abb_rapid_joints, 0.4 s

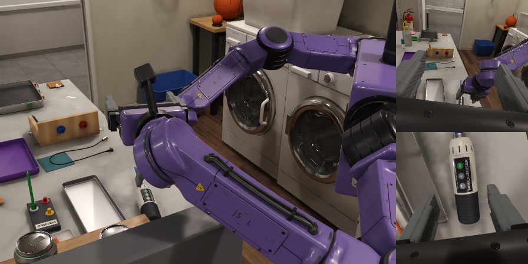R joints 100 -16 66 59 69 83 104, 552 138 103, 34 -6 -94, -75 -62 -23, 66. L joints 135 109 67 114 -13 -62 138, 465 357 412, 60 -80 -7, -80 -60 -4, 94. Torso joints 736. Camera 130 1002 722, 30 -84 -45, -94 -34 1
T_ROB_R: MoveAbsJ [100.1,-15.7,65.7,58.9,68.6,82.7,103.9], vmax, fine, tool0;
T_ROB_R: g_MoveTo 66.0;
T_ROB_L: MoveAbsJ [135.2,108.7,66.6,113.5,-13.2,-62.0,138.3], vmax, fine, tool0;
T_ROB_L: g_MoveTo 94.0;
Set_torso [736.0];

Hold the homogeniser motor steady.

T_ROB_R: MoveAbsJ [97.7,-19.2,65.8,51.6,70.3,84.6,101.6], vmax, fine, tool0;
T_ROB_L: MoveAbsJ [135.2,108.7,66.5,113.5,-13.0,-62.0,138.2], vmax, fine, tool0;
